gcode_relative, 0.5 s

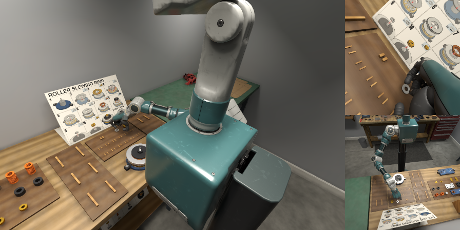R 635 -171 50, 1 0 -100, 91 42 1, 24, tips 16 20 106, 17 74 107, 6 43 74, -10 40 66, -22 39 60. Base. Camera -78 294 757, 49 -66 -57, -75 -65 11

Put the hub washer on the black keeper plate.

G91 G1 X38.9 Y-7.4 Z-24.0 A0.6 B0.4 C4.2 S23.0
M100 (thumb) 0.0 -3.1 1.1
M100 (index) -0.8 1.9 1.2
M100 (middle) 0.0 0.1 2.0
M100 (ring) 0.0 1.0 0.5
M100 (little) 0.0 0.0 1.0
